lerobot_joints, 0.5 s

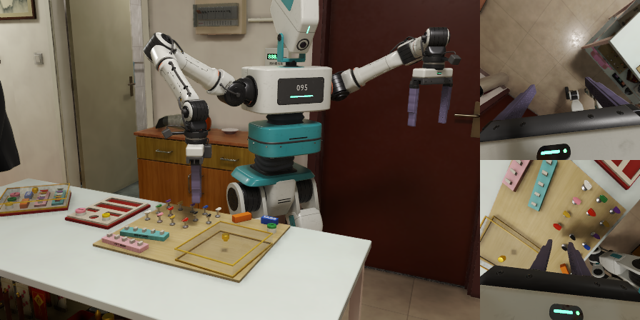R joints -5 121 -24 113 112 -55 126, 325 -487 105, -1 -1 -100, -90 43 1, 40. L joints 124 34 -111 75 -63 97 -143, 521 235 313, 0 0 -100, 0 -100 0, 128. Torso joints 358. Base. Camera 1497 -923 538, -87 43 -25, 44 90 0
{"right_j1.pos": -4.9, "right_j2.pos": 121.2, "right_j3.pos": -23.6, "right_j4.pos": 113.0, "right_j5.pos": 112.3, "right_j6.pos": -54.7, "right_j7.pos": 125.9, "right_grip.pos": 31, "left_j1.pos": 124.3, "left_j2.pos": 34.4, "left_j3.pos": -111.0, "left_j4.pos": 75.4, "left_j5.pos": -63.2, "left_j6.pos": 96.8, "left_j7.pos": -142.6, "left_grip.pos": 100, "t1.pos": 358.1, "forward.pos": 0.0, "left.pos": 0.0, "turn_left.pos": 0.0}

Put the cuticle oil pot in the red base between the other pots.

{"right_j1.pos": -39.1, "right_j2.pos": 131.3, "right_j3.pos": 12.4, "right_j4.pos": 108.7, "right_j5.pos": 114.6, "right_j6.pos": -50.9, "right_j7.pos": 135.2, "right_grip.pos": 31, "left_j1.pos": 124.3, "left_j2.pos": 34.4, "left_j3.pos": -110.9, "left_j4.pos": 75.3, "left_j5.pos": -63.1, "left_j6.pos": 96.8, "left_j7.pos": -142.7, "left_grip.pos": 100, "t1.pos": 358.1, "forward.pos": -0.1, "left.pos": 0.0, "turn_left.pos": 0.0}
